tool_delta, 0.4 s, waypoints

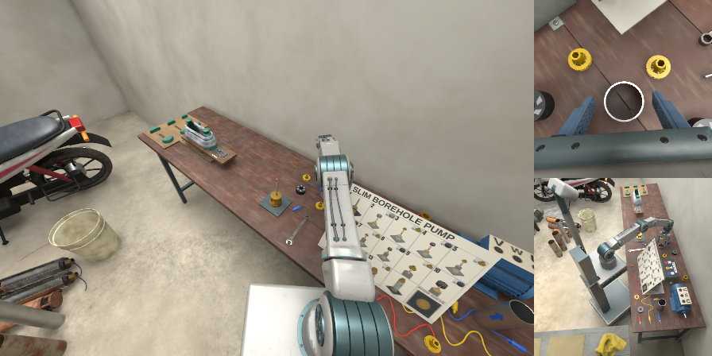R 304 740 632, 14 85 -50, -96 0 -28, 78. Base. Camera 794, 0 73 69, 100 0 0

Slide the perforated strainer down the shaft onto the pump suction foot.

R489501519500499500500 B500500500
